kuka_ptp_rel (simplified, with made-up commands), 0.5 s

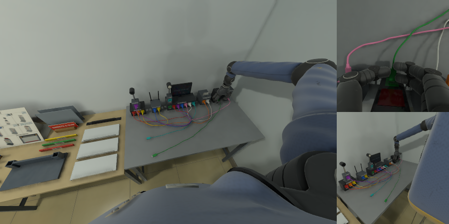R joints 84 56 -110 67 -66 6 11, 799 -674 829, -1 -1 -100, -2 100 -1, 7, tips 0 -16 158, 15 10 159, -15 16 160. Torso joints 809. Base. Head -12 50. Camera 131 -26 1620, 62 -13 -77, -21 -98 0

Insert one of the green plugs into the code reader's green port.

PTP_REL {A1 -0.25, A2 -1.36, A3 0.04, A4 -2.30, A5 -0.14, A6 0.78, A7 -0.75}
GRIP(0.0)
